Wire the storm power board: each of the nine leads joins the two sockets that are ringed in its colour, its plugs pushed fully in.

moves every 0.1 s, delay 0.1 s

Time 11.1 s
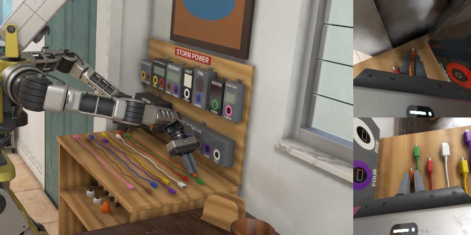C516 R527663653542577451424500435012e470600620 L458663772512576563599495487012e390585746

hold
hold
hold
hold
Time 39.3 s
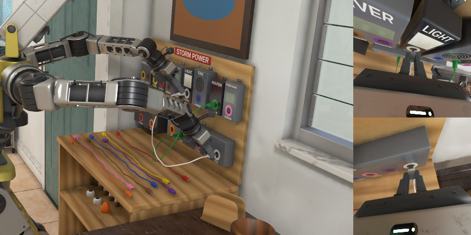C516 R541642647555577533552500414017e474575571 L512598698565574515549474417012e410563718

R512499507501500498500 L512500507
R513500507 L514500508501500497500
R514500508 L515500509
R511499506 L513500507
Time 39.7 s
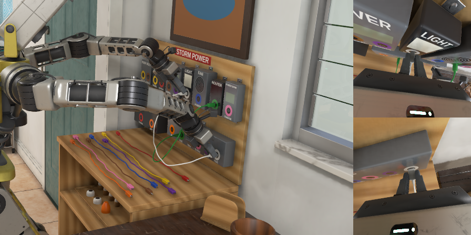C516 R542642648555577533552499414017e475576574 L514598699564575516550475417012e411564715

hold
hold
R509500505 L510500506
R507500504502500498513 L508500504501499497513
R505500503 L505500503
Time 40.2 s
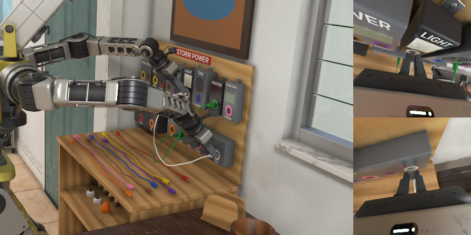C516 R542642648555577533552499414017e475576574 L514598699564575516549475417012e412564714

R498502498 L498502499500500498500
R494498496 L493498497
R492492495 L491492496
R487488492 L486487496
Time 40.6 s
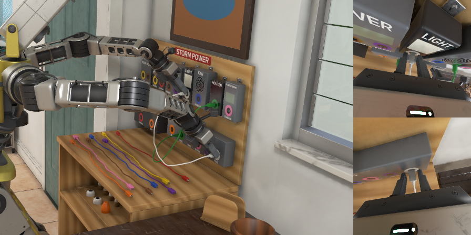C516 R543641648556576534552500414030e475575573 L514598699566573516549474417025e411563717

R480485487 L480486493
R472487478 L475488489
R466492470500500500484 L472494486
R464498467e477503457 L472501489500497501500
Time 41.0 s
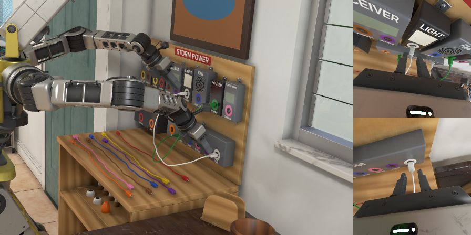C516 R535636642556575534552500414030e471573563 L506593696567573516549474417025e406558721

R463504470500500500500e476505461 L473506496500494502500
R462516481501500498500 L475512503501492502500e492492506
R461528493502500497500 L477515508501490503500e493493505
R460535501502500497500e495521491 L478517511500488503500
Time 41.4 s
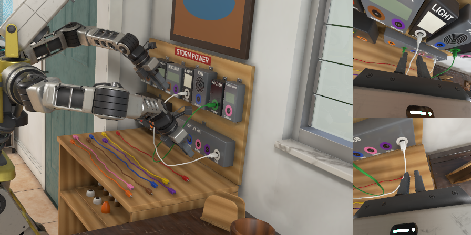C516 R519638630558574534552500414014e462576547 L494595693564574522555475420025e402554725

R463537504502500497500 L478518511500488503500
R477532508502500497500 L478518511501488503500
R495523514501500497500 L478516511501488502500
R518515519 L477517511501488502500
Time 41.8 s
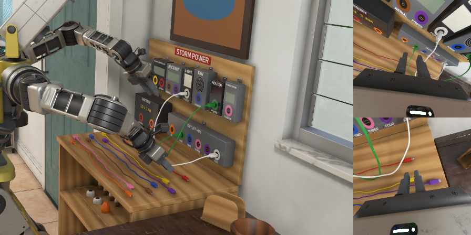C516 R505652631561570537551500414014e462584546 L485602697556576533569478431025e400553727

R535509523 L477518511501488503500
R536505521 L478518511501488503500
R528504516 L480519512500488503500
R521504511501500500500 L482519515500488503500
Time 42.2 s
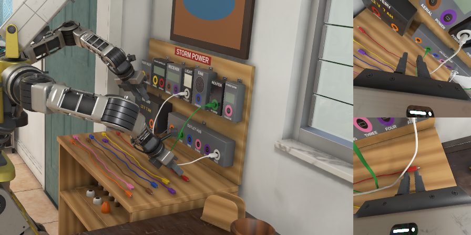C516 R515657640562570536551499414014e469585557 L475609702547577543581481444025e399553729

R517507509e507500515 L484519517501488503500
R513510507 L485519518501488503500
R509510505 L486520518501488502500
R503509501 L486520518501488502500
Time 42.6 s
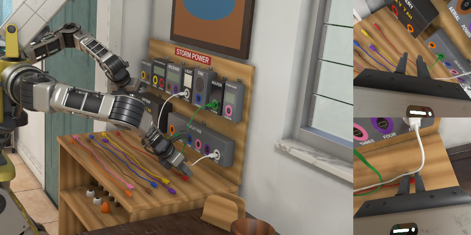C516 R523660645562569537551500414014e472586564 L468617709536578551590485460025e399556730

R496504498 L486519518501488502500
R487501493 L485519518500488503500
R479501489 L485520518500488503500
R478501489 L485520517501488502500
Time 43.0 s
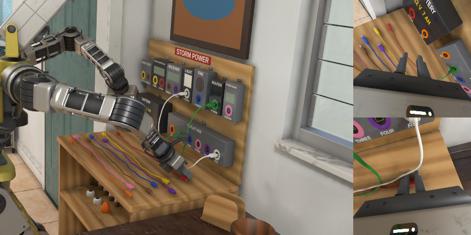C516 R522662644562569537551500414014e472587563 L462626716524579557596488476025e399560733

R480499490 L486519517501488502500
R483492491 L487519518501488502500
R485484491500500500511 L489519519501489503500
R479479488 L492518520501489503500
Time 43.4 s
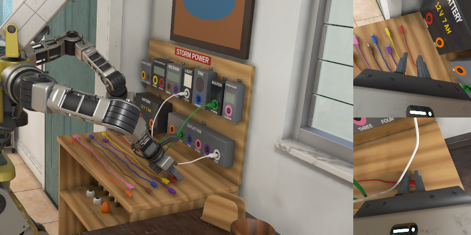C516 R513661639562569537551500414014e469587557 L455634724511579561599491494025e399564735

R472479485500502500500 L496518521501488502500
R475485486500507501500 L497518522501488502500
R483492491500512501500 L498517522500488502500
R489498495500516501500e509499513 L498518522500488502500
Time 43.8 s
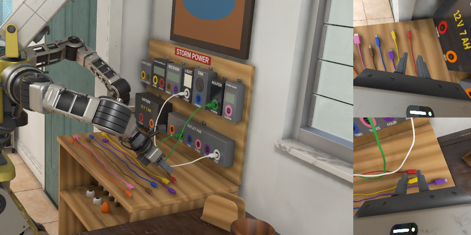C516 R503653633563569535548500412025e464585548 L453642733497578562599495511025e400570736

R493500497500518501500 L498518522501488502500
R495501498500519501500 L498518522501489502500
R494502498500519502500 L498518522501489502500
R494501498501519502500 L497517521501490502500
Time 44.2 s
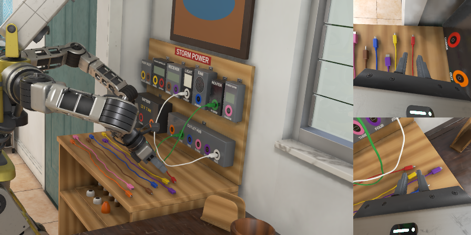C516 R500652631569570518524501403025e468586555 L452650742483577561596498529025e401576735

R495501498501520501500 L496515520500492501500
R494501497500520501500 L496511517500496500500
R494501498500519501500 L496507513
R493501498500519501500 L497503507
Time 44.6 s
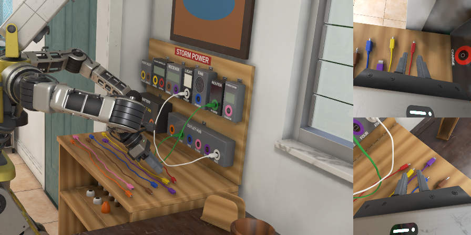C516 R497653630570572498495502400025e473588565 L450656751475577559592500540025e401582736

R493501498500518501500 L498502504
R496500499500511501500
R499500499
hold
